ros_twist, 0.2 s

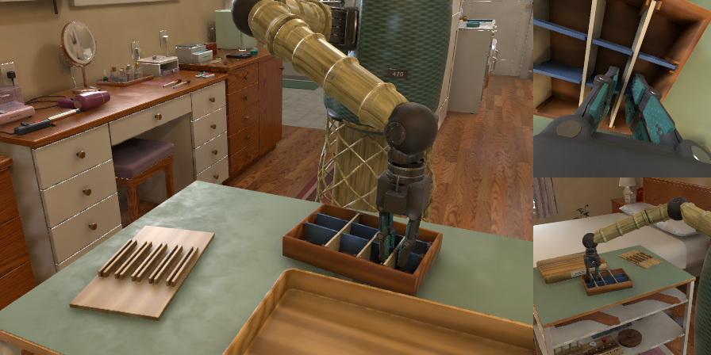R 900 -66 43, 0 0 -100, 46 89 0, 22. Camera 1672 -229 500, -92 -9 -38, -10 100 -1

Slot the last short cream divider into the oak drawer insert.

twist: {linear: {x: 0.001, y: 0.000, z: 0.012}, angular: {x: 0.00, y: 0.00, z: 0.00}}
gripper: {position: 0.022}
